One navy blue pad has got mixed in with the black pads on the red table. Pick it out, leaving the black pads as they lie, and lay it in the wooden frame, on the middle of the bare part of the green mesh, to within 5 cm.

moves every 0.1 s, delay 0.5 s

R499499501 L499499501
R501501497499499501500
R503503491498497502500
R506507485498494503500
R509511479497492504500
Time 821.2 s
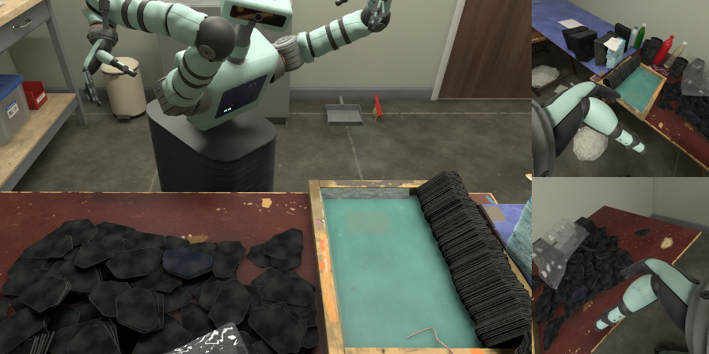C538 R415599456565553446424543451081t513490603i518589604m503590605e471577470 L554575505436561453425464556081t513510603i518411604m503411605e585598579

R512515472495491506500
R515519467494489507500
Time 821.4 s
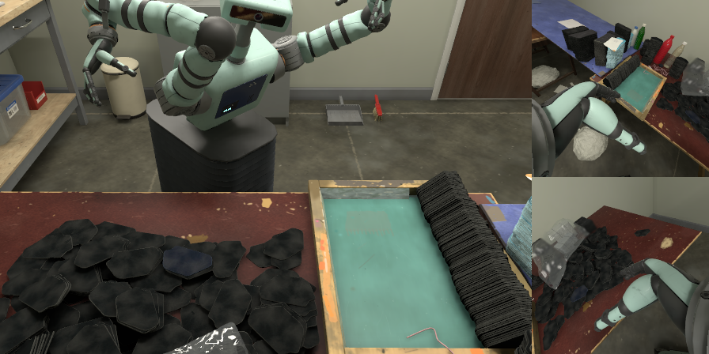C538 R415599456565553446424543451081t513490603i518589604m503590605e471577470 L554575505436561453425464556081t513510603i518411604m503411605e585598579

R516523463494487508500
R516526462494486508500e517528488
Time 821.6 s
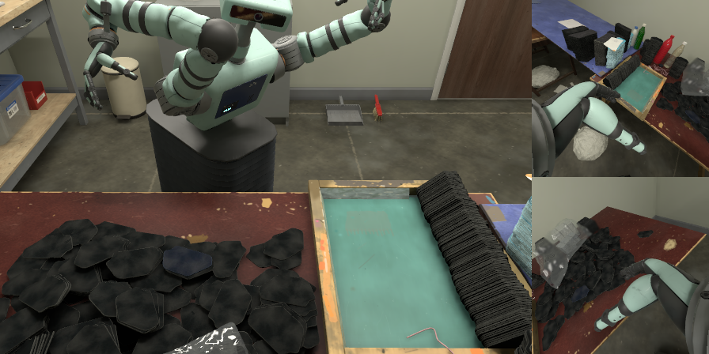C538 R416600453566554447425540448081t513490603i518589604m503590605e472578469 L554575505436561453425464556081t513510603i518411604m503411605e585598579

R516527463493486508500e515530487
R516528463493486508500
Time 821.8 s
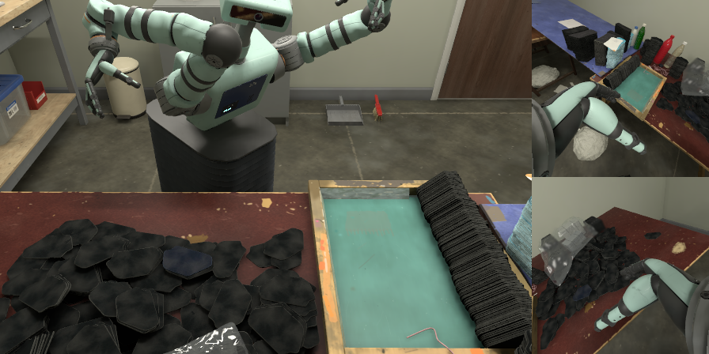C538 R419604448567555450427536442081t513490603i518589604m503590605e474580468 L554575505436561453425464556081t513510603i518411604m503411605e585598579

R516530464493486509500 L499498501
R516531465493487509500
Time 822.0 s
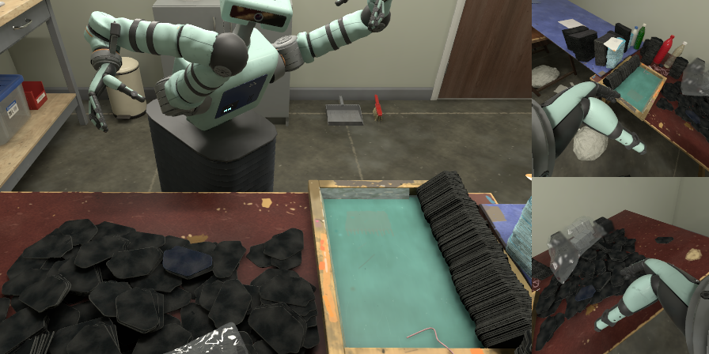C538 R423608440568557454431530434081t513490603i518589604m503590605e477584466 L554575505436561453425464556081t513510603i518411604m503411605e585598579

R515531466493487508500
R515531467493486508500
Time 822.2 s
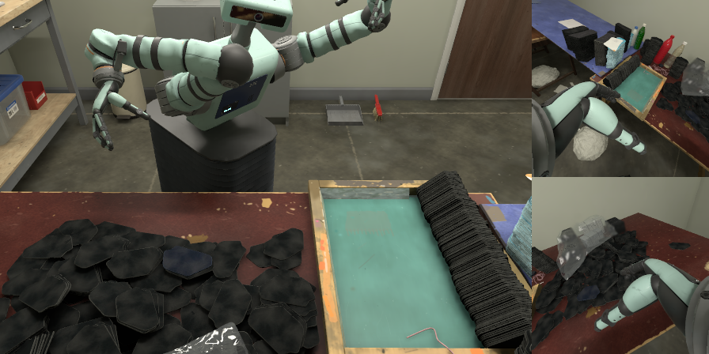C538 R427615432569559459437522426081t513490603i518589604m503590605e480590464 L554575505436561453425464556081t513510603i518411604m503411605e585598579

R513529470494488507500
R511525475494490506500
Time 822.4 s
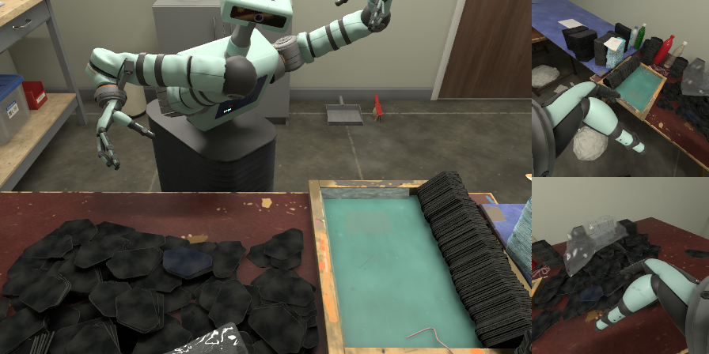C538 R430621423570562464445515418081t513490603i518589604m503590605e482595461 L554575505436561453425464556081t513510603i518411604m503411605e585598579

R509520481495492505500
R507515486497493504500
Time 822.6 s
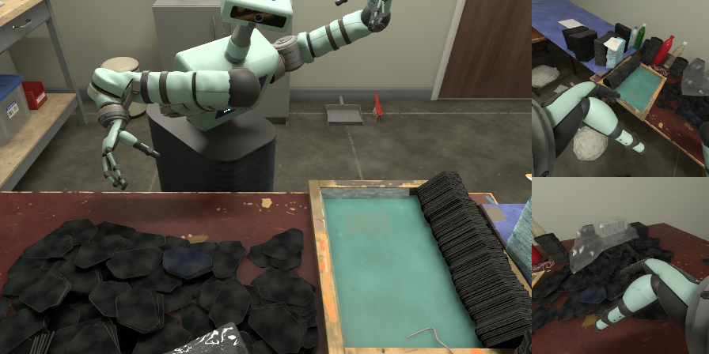C538 R434629416569565468452507412081t513490603i518589604m503590605e484601459 L554575505436561453425464556081t513510603i518411604m503411605e585598579

R504508491498496503500
R501502497
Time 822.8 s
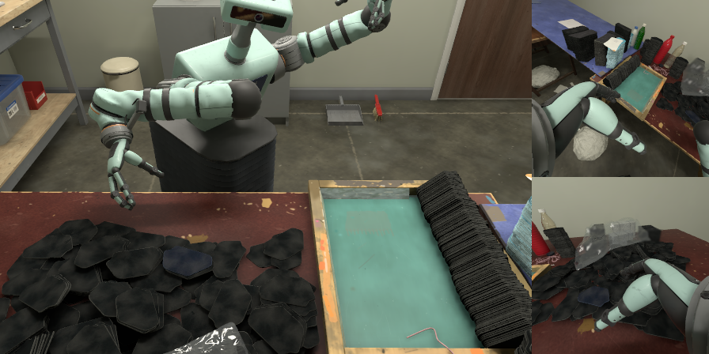C538 R437636409568567472462500408081t513490603i518589604m503590605e484606457 L554575505436561453425464556081t513510603i518411604m503411605e585598579

hold
hold
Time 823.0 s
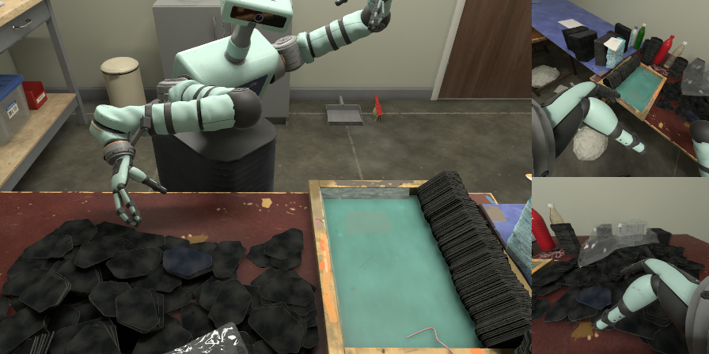C538 R440641404568569474469495405081t513490603i518589604m503590605e485611455 L554575505436561453425464556081t513510603i518411604m503411605e585598579

hold
hold
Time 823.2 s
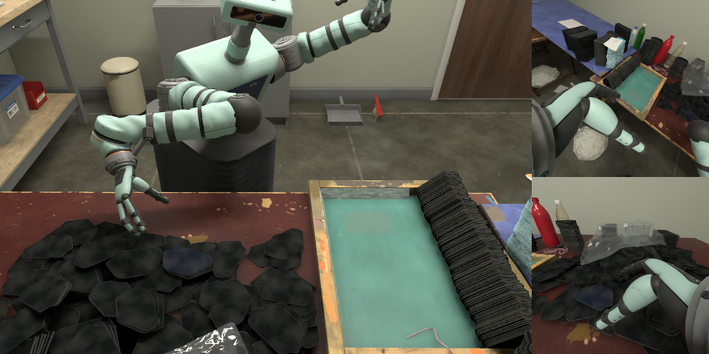C538 R441645401567571476473493404081t513490603i518589604m503590605e485614454 L554575505436561453425464556081t513510603i518411604m503411605e585598579

hold
R499497501
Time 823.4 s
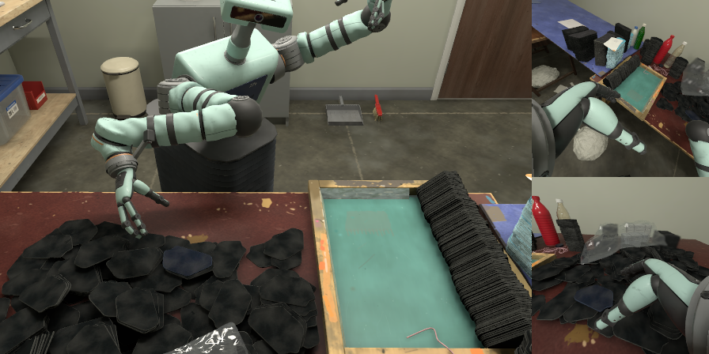C538 R441645400566571476474492404081t513490603i518589604m503590605e485615453 L554575505436561453425464556081t513510603i518411604m503411605e585598579

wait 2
R500499500
R505502496
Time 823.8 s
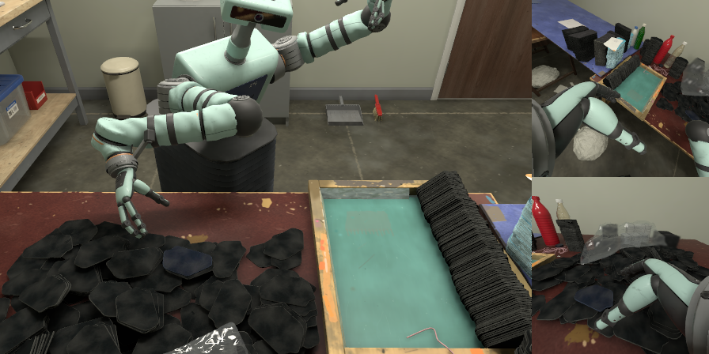C538 R441645400566571476473492404081t513490603i518589604m503590605e485615454 L554575505436561453425464556081t513510603i518411604m503411605e585598579

R511505491
R517509486e512525506
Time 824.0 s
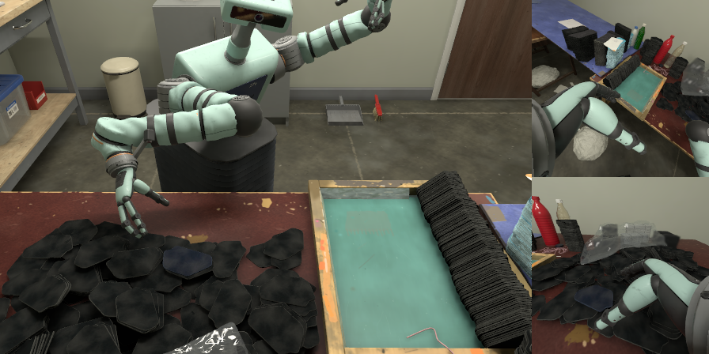C538 R441645400566571476473492404081t513490603i518589604m503590605e485615454 L554575505436561453425464556081t513510603i518411604m503411605e585598579

R520513483
R521518483499500500500
R519520484
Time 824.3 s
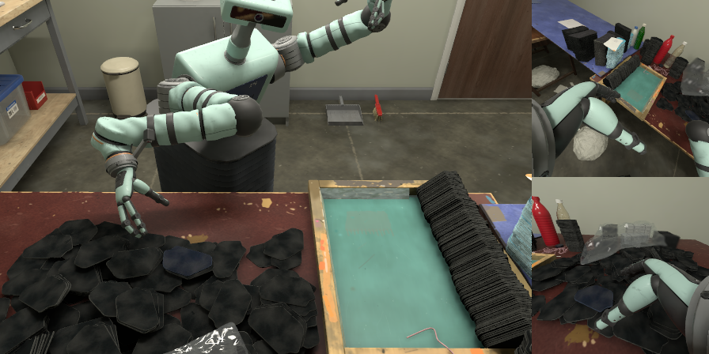C538 R441645400566571476473492404081t513490603i518589604m503590605e485615454 L554575505436561453425464556081t513510603i518411604m503411605e585598579

R514519488
R509518493
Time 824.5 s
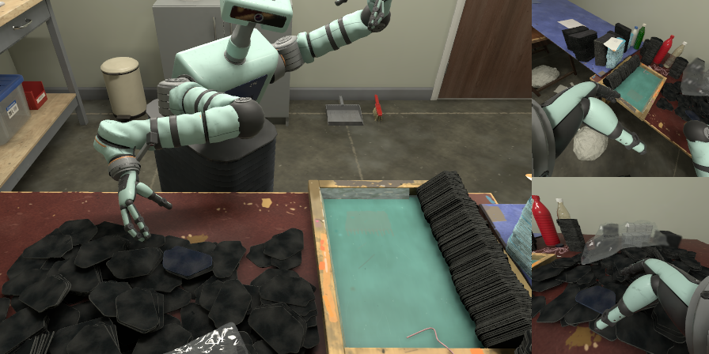C538 R444646398566571476473492404081t513490603i518589604m503590605e487618454 L554575505436561453425464556081t513510603i518411604m503411605e585598579

R505513497
R502508500
